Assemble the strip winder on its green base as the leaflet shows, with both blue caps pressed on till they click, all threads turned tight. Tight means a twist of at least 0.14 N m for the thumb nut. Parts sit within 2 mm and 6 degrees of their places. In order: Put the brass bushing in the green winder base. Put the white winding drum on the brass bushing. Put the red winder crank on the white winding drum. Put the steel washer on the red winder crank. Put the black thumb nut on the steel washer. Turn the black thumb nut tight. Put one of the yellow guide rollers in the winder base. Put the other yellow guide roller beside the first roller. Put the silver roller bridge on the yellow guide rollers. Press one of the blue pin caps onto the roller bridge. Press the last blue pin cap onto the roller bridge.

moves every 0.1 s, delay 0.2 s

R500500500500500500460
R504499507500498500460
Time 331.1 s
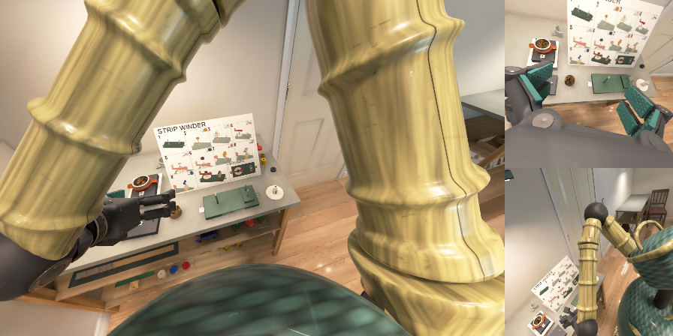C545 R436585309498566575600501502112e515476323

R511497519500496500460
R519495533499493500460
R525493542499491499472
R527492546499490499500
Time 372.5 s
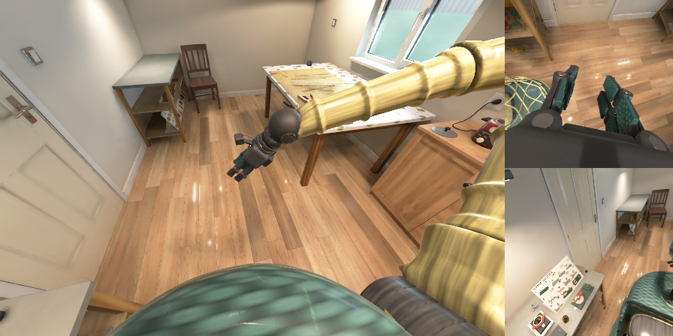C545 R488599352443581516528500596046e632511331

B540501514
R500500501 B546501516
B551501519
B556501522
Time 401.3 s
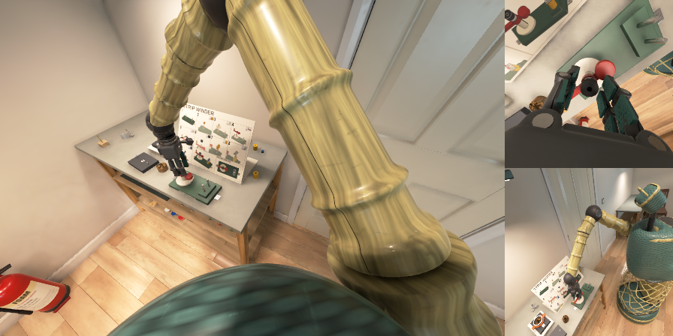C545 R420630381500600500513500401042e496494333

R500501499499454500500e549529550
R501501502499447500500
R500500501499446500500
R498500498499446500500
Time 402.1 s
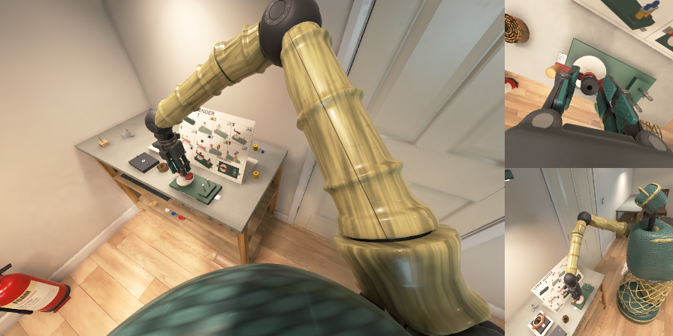C545 R419630381501600500599499488042e521514358

R499500499499446500500
R500501500499446500500
R500500500499446500500e511518510
R499500499499446500500
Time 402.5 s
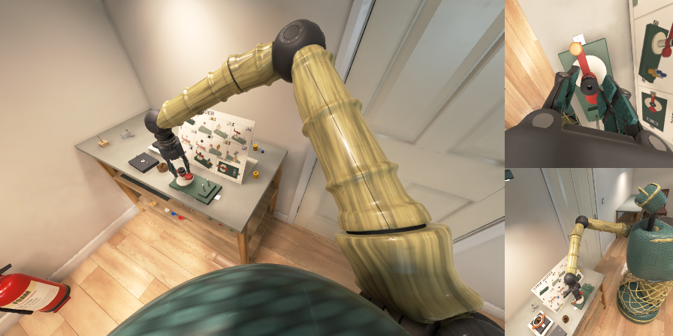C545 R420630381501600500576499565042e527523364

R499500499499447500500
R500501499499448500500
R500500500499448500500
R500500500499448500500
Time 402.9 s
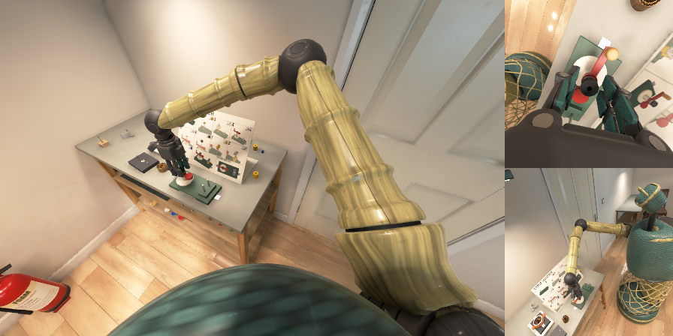C545 R419630381501600500505500600042e531531368

R499500499499448500500
R499500500499448500500
R500500500499448500500
R500500500499448500500
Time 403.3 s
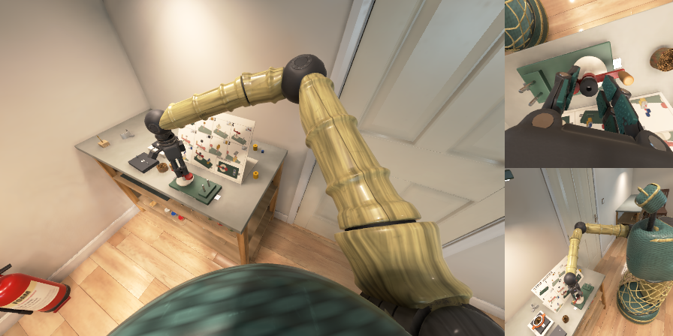C545 R419630381500600500432500573042e534539371

R500501499500448500500
R499500499500448500500
R500500499499447500500
R500500499499447500500
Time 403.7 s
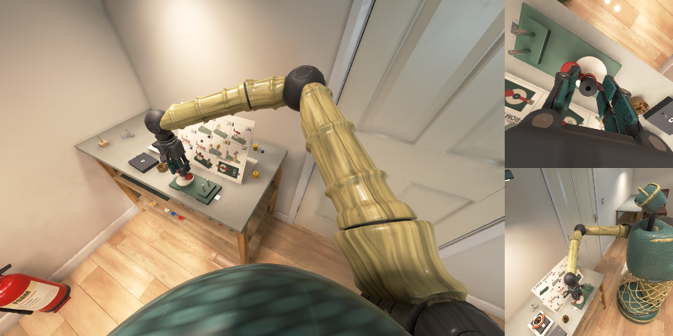C545 R419630381500600500401500513042e535543372

R500500500500448500500
R500500500500448500500
R500500500499448499500
R500500500499458499500
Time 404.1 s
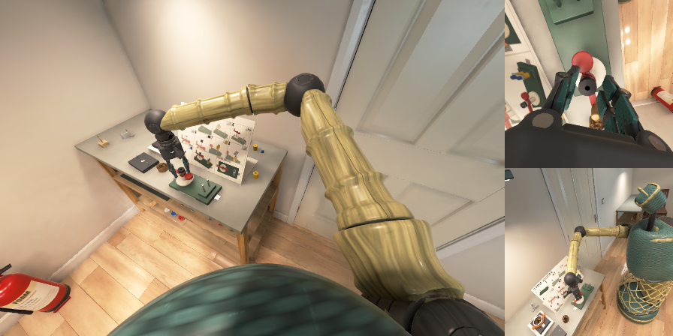C545 R420630381500600501428500431042e537549374

R499500500500479500500
R500500500500494500500
hold
hold
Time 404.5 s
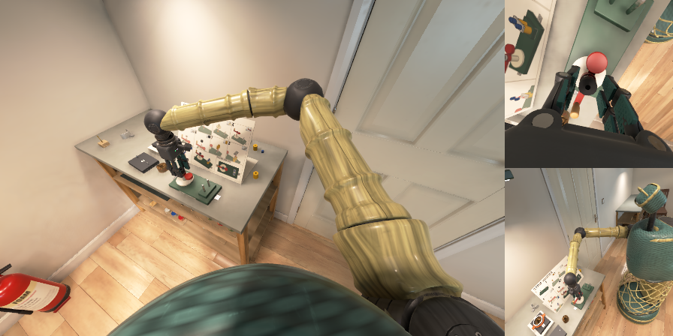C545 R419630381500600500468501405042e537551374

R500500500500501500475
hold
hold
hold
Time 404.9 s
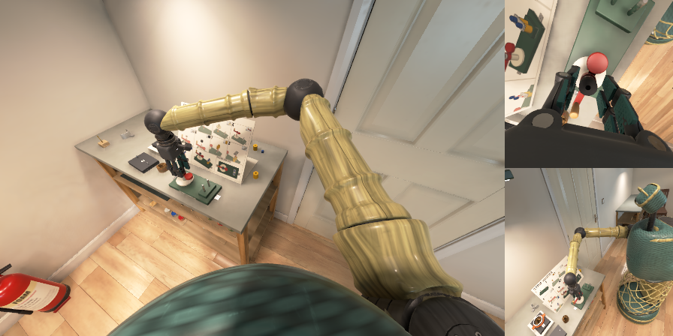C545 R420630381501600500468500405035e537551374

R499500498
hold
R499500498500509500500
R499500498501530500500
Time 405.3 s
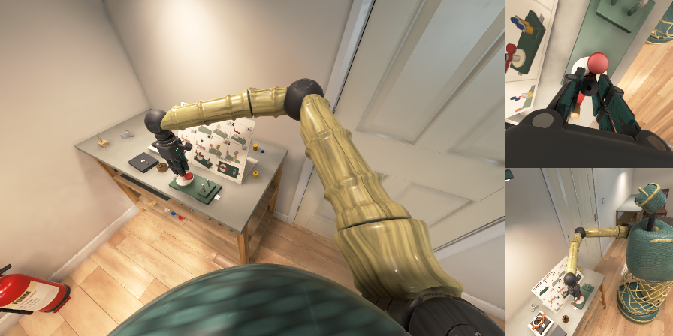C545 R420630381501600500468500405025e537551374

R499500498501547500500
R499500498501552500490
R499500498501553500500
R499500498501553500500
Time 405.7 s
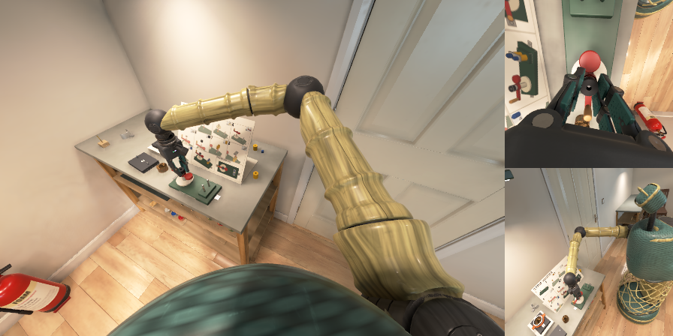C545 R420630381501600500427500432025e537549374

R499500498501553500500
R499500498501553500500
R499500498501553499500
R499499498501553499500
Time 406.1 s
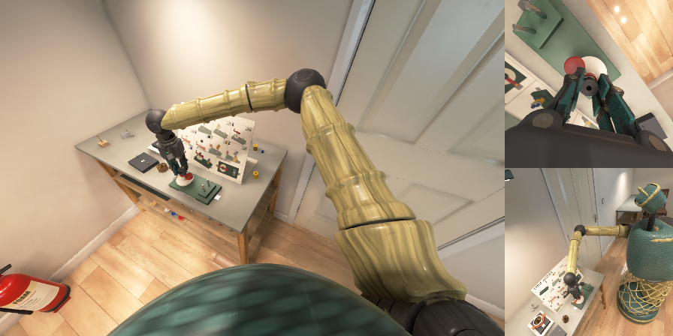C545 R420630381500600500401500514024e536543373

R499499498501553499500
R499499499501552499500
R499499499501553500500
R499499499501553500500e491480492
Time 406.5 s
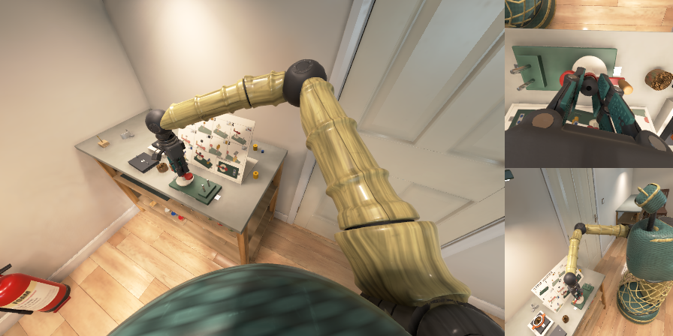C545 R420630381500600500440500580024e534538371

R499499499501553499500
R499499499502552499500
R499499499502552499500
R499499499501553500500
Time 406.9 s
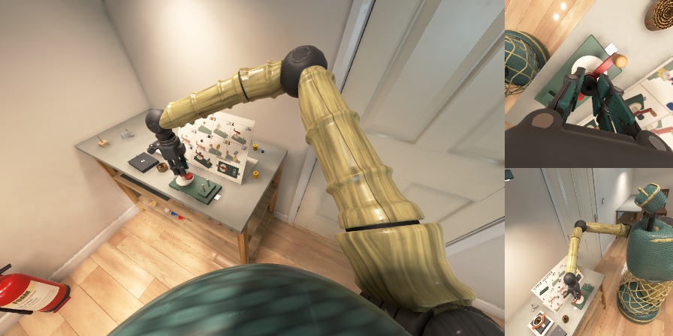C545 R420630381500600500516500599024e531530367

R499499499502554500500
R500499499502555499500
R500499500502555499500
R500499500502555499500e483475484
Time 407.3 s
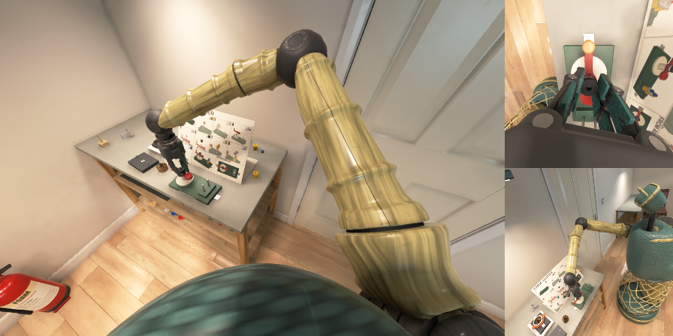C545 R420630381499600499583501556024e527522364

R500499500502555499500
R500498500501555499500
R500498500501555498500
R500498500501555498500e476475477
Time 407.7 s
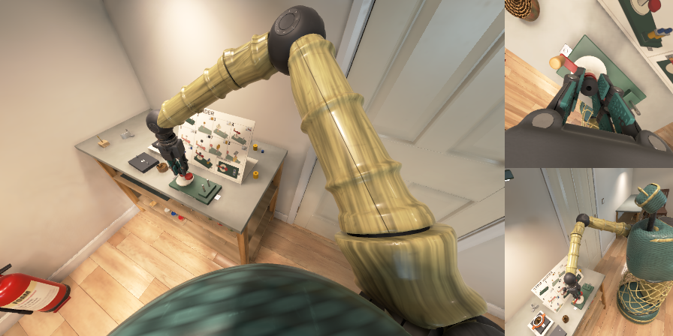C545 R420630381499600499597501476024e521513357

R500498500501555498500
R500498500501555498500
R500498500501554499500
R501498500501540499500
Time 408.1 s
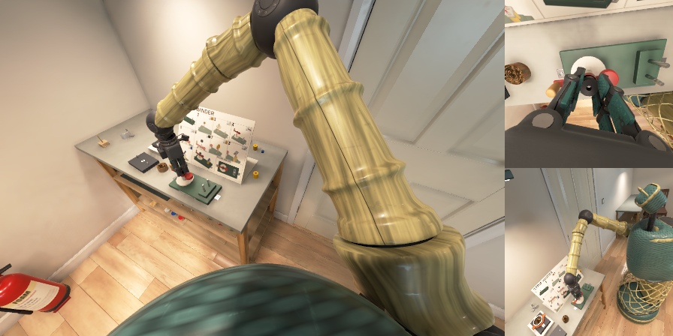C545 R419630381499600500548500412024e512503348

R501498500501518498500
hold
hold
R501497500500500499517
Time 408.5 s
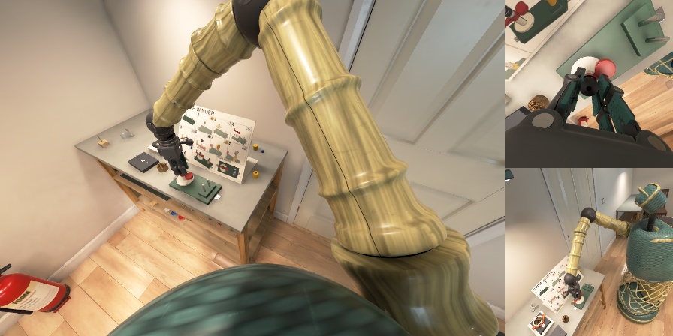C545 R420630381500600500513500401024e507500343

hold
hold
R499500500
R499501500500495500500
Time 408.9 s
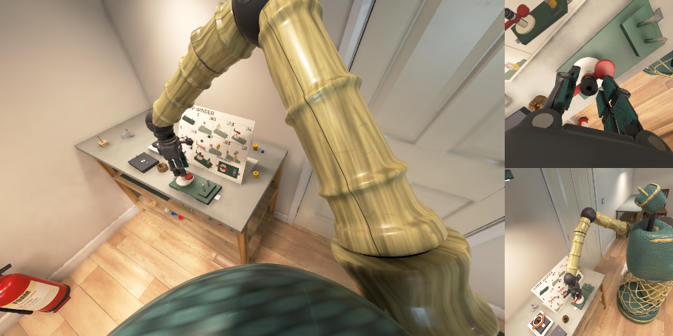C545 R420630381500600500513500401041e507500343

R500501500500475500500
R500500500500454500500
R501501500499446500500e521518521
R500501500499445500500
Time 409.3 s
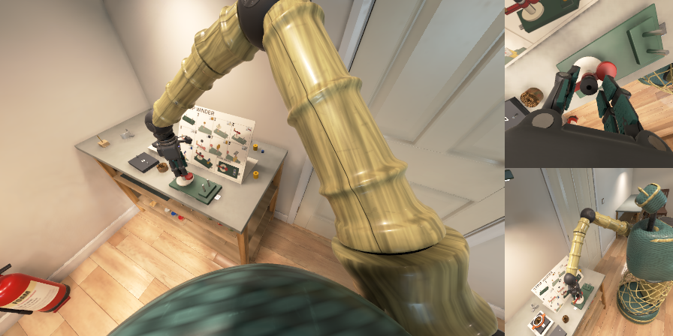C545 R419630381500600501547500412041e512503348

R499500499499445500500
R500500499499445500500
R500500500499446500500
R500500500499446500500
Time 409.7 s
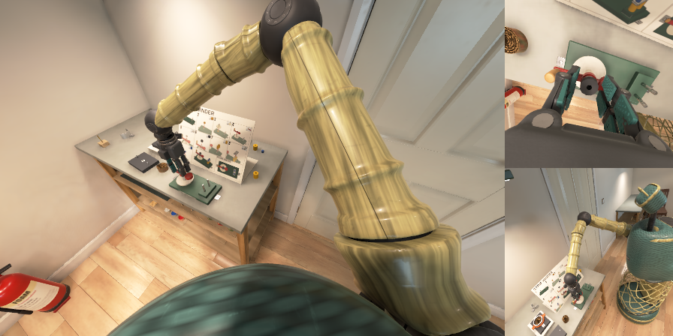C545 R420630381500600500597500476041e520512357

R500500499499445500500e513519513
R500501499499445500500
R499501500499445500500
R499501500499446500500
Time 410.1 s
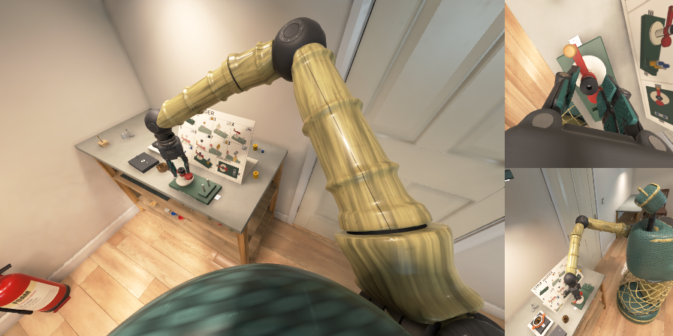C545 R420630381500600500583500556041e526521363

R500500500499447500500
R500499499500447500500
R500500499500447500500
R500501499499448500500
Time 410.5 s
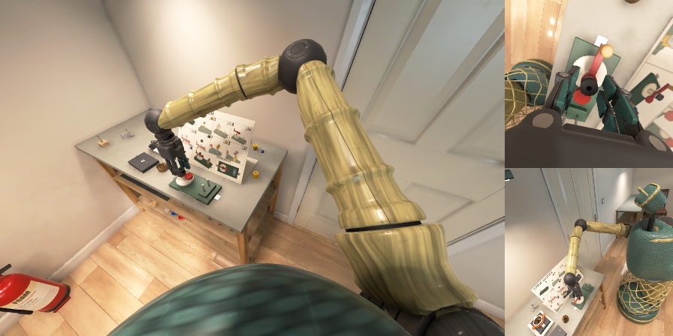C545 R419630381500600501516499599041e531530368

R499500500499448500500
R499500500499448500500
R500500499499448500500
R500501500499448500500
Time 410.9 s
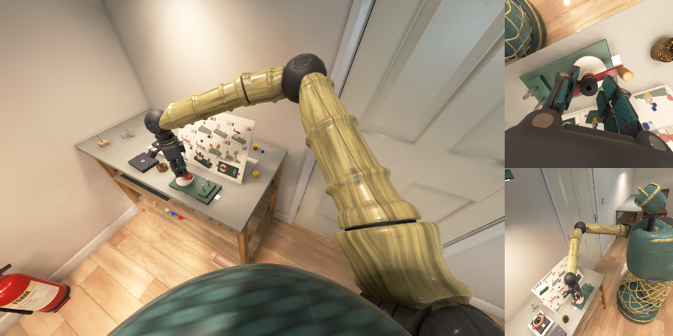C545 R419630381500600501450500586041e533536370

R500500500499448500500
R500500499500448499500
R499499499500448500500
R499500499499448500500
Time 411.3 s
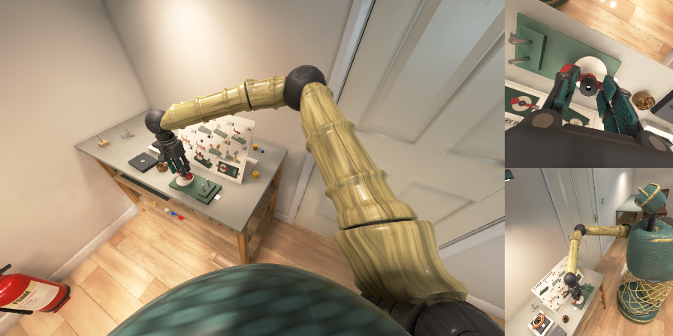C545 R420630381500600500401500515041e536544373

R500501500499448500500
R500500500500447500500
R500500499499447500500
R500500500499448499500
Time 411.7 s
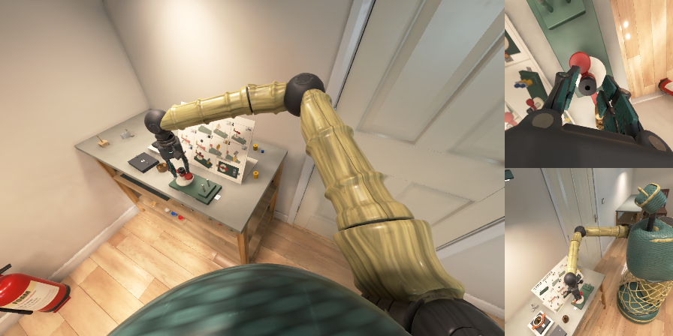C545 R420630381500600500420500440041e537549374

R500500501500456500500
R500500500500476500500
R500500499
hold
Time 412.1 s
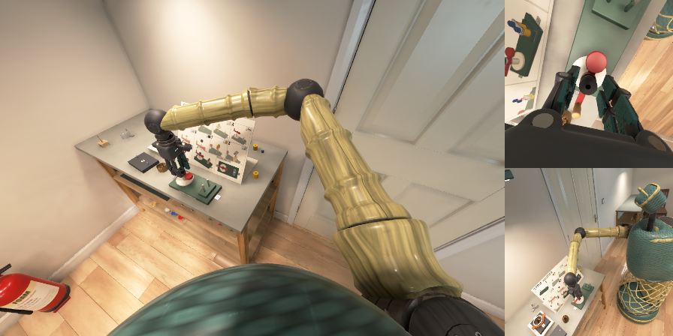C545 R420630381500600500468500405041e537552375

hold
R500500500500500500476
hold
hold
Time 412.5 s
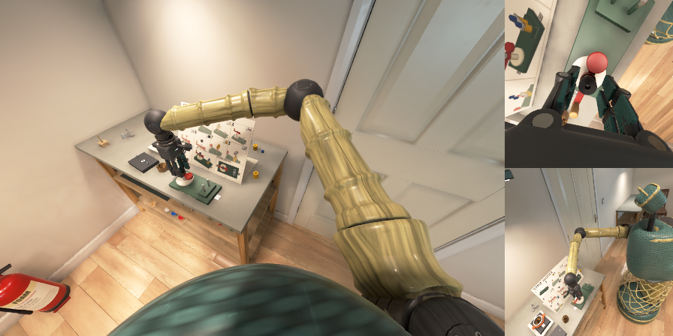C545 R420630381500600500469500405041e537552375

hold
hold
hold
R499500498500509500500
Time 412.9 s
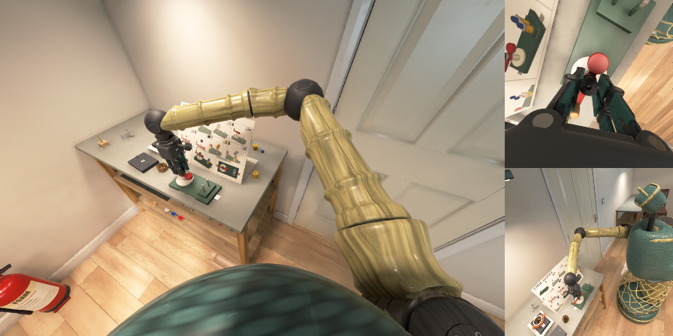C545 R420630381501600501469501405025e537552375

R499500498500529500500
R499500498500545500500
R499500498501552500500
R499500498501553500500
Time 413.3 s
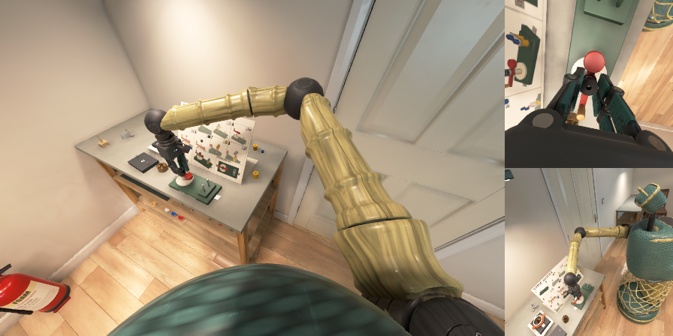C545 R420630381501600500436500423025e537550374

R499500498501553500500
R499500498501553500500
R499500498501553500500
R499500498501553500500
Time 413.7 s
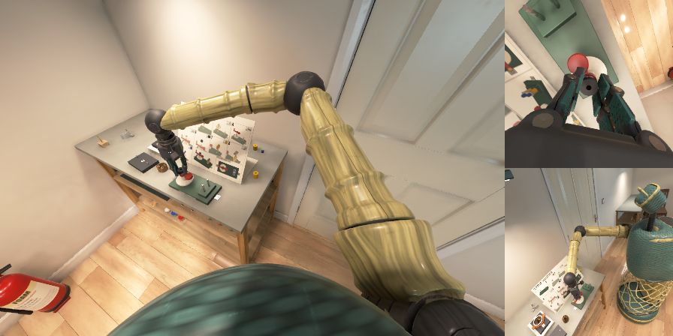C545 R420630381500600500400500492025e536545373

R499500498502553500500
R499500498501553499500
R499500498501553499500
R499500498501553500490
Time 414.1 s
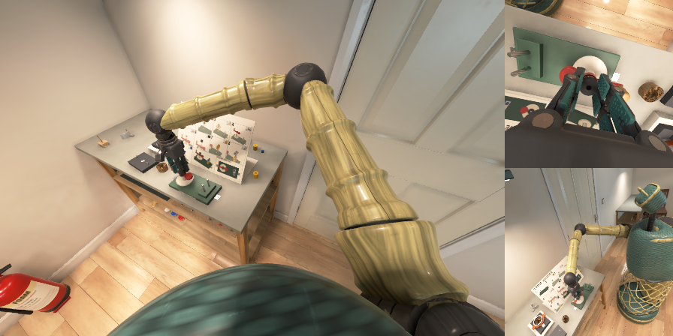C545 R420630381500600500425500566025e534540371

R499500499501553500500
R499500499501553500500
R499500499501552499500e490479491
R499500499502552499500
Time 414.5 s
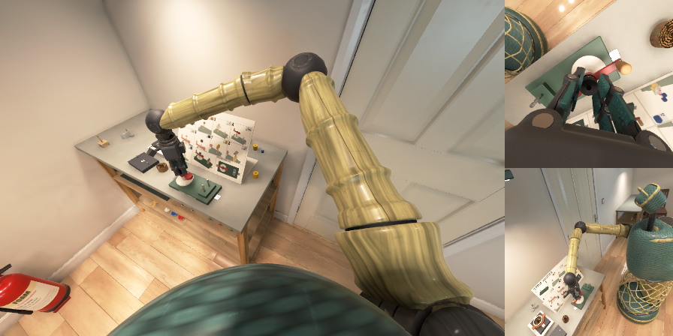C545 R420630381500600500494500600025e532534369

R499500499502553499500
R499500499502553500500
R499500499502553499500
R499500499501554499500
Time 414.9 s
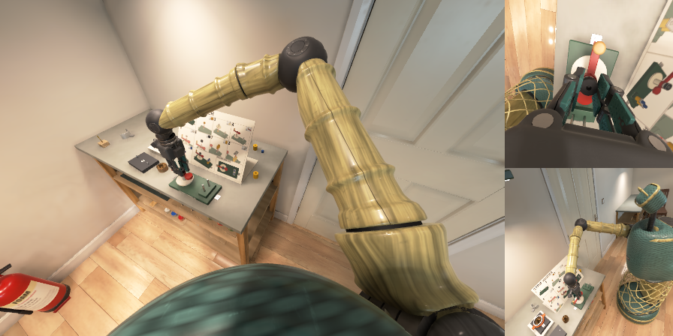C545 R420630381500600499567501574025e529525365

R500500500502554499500
R500500500502554499500
R500499500501555499500e480475482
R500499500501555498500
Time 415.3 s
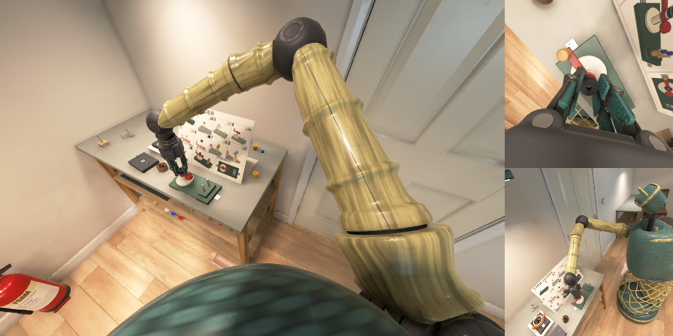C545 R420630381499600500600501502025e524517361

R500499500501555498500
R500499500501555498500
R500499500501555498500
R500499500501555498500
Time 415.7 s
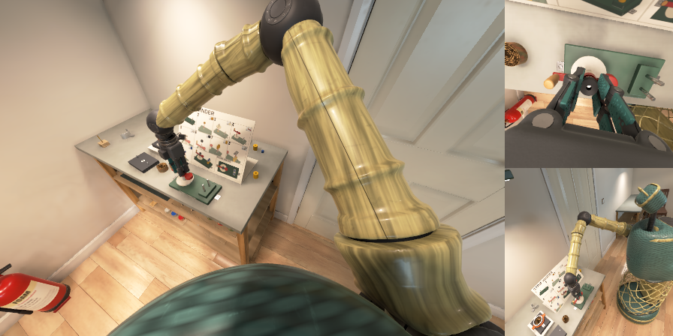C545 R419630381499600500568501427025e516507352

R501499500501545498500
R501499501501523499500
hold
R501499501500500499500
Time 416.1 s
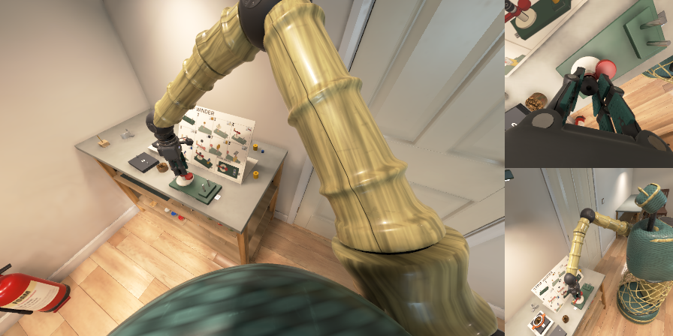C545 R420631381499600500513500401025e509501345

hold
hold
R501499500500500499517
hold
hold
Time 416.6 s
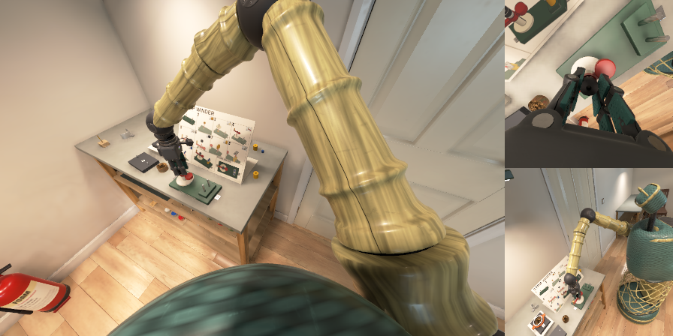C545 R419631381500600500512500401026e509501345

R500499500
R499500500500489500500
R499500500500467500500
R500500500499451500500e518516519
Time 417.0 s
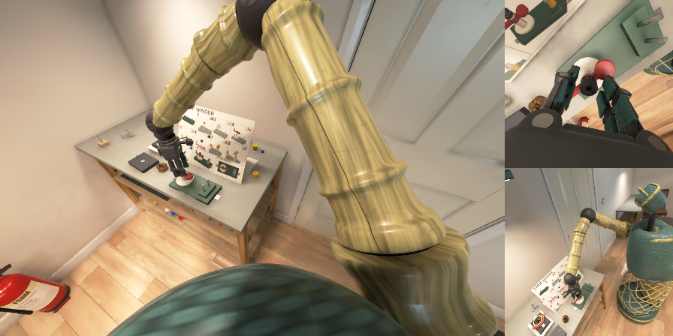C545 R419630381500600500519500402042e509502346

R500500500499446500500
R500501499500445500500
R500501499500445500500
R500500500499445500500
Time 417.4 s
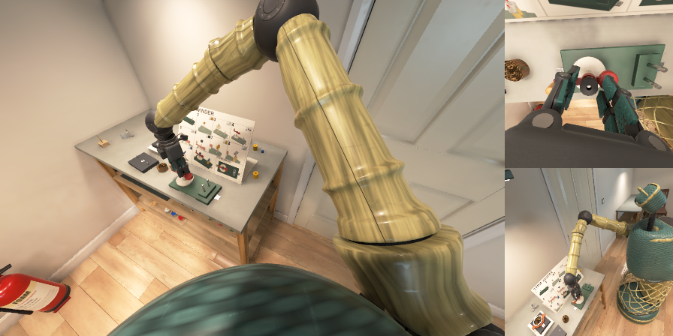C545 R420630381500600500583500444042e518509354

R500500500499445500500
R499501500499445500500
R499500499499445500500
R500500500499446500500e510518510
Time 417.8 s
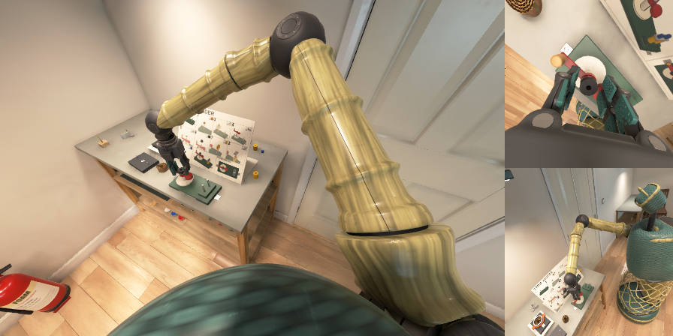C545 R419630381500600500597500524042e525520362

R500500500499447500500
R500500499500448500500
R500500499500448500500
R500501499499448500500
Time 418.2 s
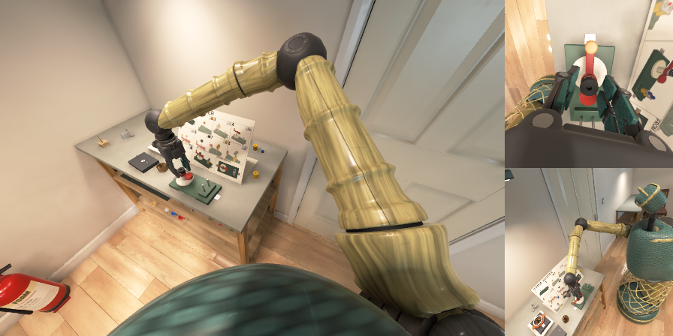C545 R420630381500600500550499587042e530527366

R499500500499448500500
R499500500499448500500
R500500499499448500500
R500500500500448500500
